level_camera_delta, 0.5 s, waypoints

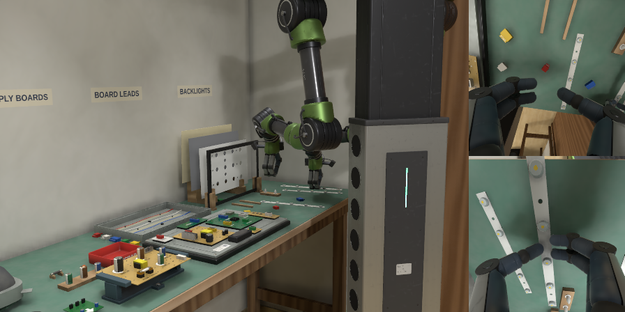R 343 449 2004, 6 100 6, -44 8 -89, 8, tips 0 -13 129, 12 12 131, -12 12 131. L 144 354 1827, 2 100 5, 42 -5 90, 28, tips 0 23 130, 12 -22 131, -12 -22 130. Base. Camera 1267, 0 15 99, 100 2 0

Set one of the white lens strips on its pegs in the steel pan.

R502528500500501501492t500507496i500494497m500494497 L500500500500500500501t500500500i500500500m500500500 B500500500
